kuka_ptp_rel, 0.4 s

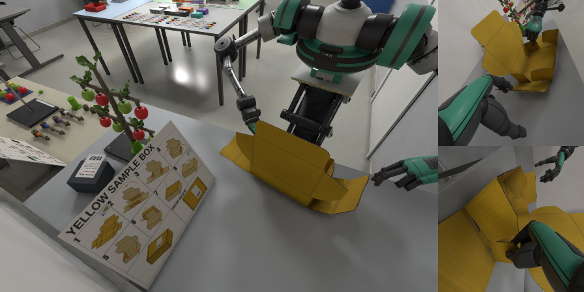R joints 62 50 -80 104 67 -22 -51, 530 -52 835, 63 12 -77, -5 99 11, 0, tips 14 44 123, 16 55 125, 7 45 63, -10 43 56, -22 42 51. L joints 0 60 17 104 99 -71 -50, 451 355 928, 13 -17 -98, -58 78 -21, 83, tips 15 2 125, 24 -96 126, 6 -96 125, -10 -40 66, -21 -40 59. Torso joints 252. Base. Camera 1005 168 1497, -49 -44 -75, -61 79 -6

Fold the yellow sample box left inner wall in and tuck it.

R: PTP_REL {A1 -0.02, A2 0.02, A3 0.02, A4 0.05, A5 -0.08, A6 -0.01, A7 0.07}
L: PTP_REL {A1 -0.64, A2 -3.73, A3 -5.11, A4 0.46, A5 -3.97, A6 4.19, A7 -1.86}
L: GRIP(83.2)
